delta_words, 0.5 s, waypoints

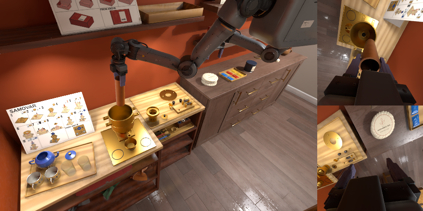R 445 560 1201, 0 100 0, 96 0 28, 94. L -210 531 790, -10 99 2, -64 -8 77, 54. Base. Camera 1732, 2 67 74, 100 -3 0

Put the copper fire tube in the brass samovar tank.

R left 1 L left 12 down 5 near 51 tipnear 1 ccw 4 tipright 6 close 12 B500500500
